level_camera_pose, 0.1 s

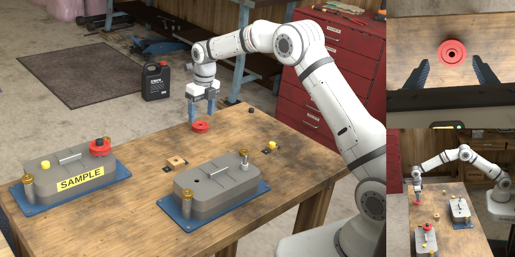R 67 689 1241, 1 100 -1, 75 0 66, 74. Base. Camera 746, 3 51 86, 100 -6 0
R517672560501600499575500566074 B500500500

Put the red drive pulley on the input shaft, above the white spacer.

R516674561500600500575500566074
